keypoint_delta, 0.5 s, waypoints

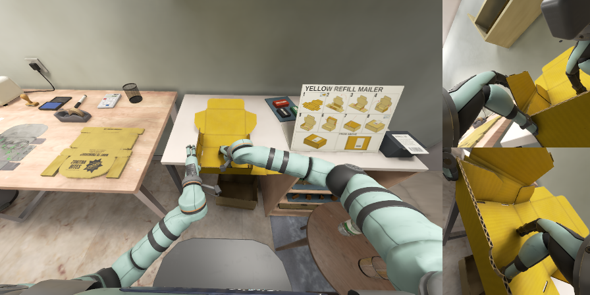R 16 561 392, -1 100 3, -44 -3 90, 81, tips 14 -9 102, 18 89 104, 3 90 105. L -102 481 346, -3 65 76, 26 74 -62, 81, tips 12 10 103, 17 -88 104, 4 -89 106. Base. Head 1 47. Camera 574, 0 77 64, 100 0 0

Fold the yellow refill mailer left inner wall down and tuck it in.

R500511500496500506505502489t502504501i500499500m501490502 L524491535453511457539567462t501491503i500507502m500503500 B500500500
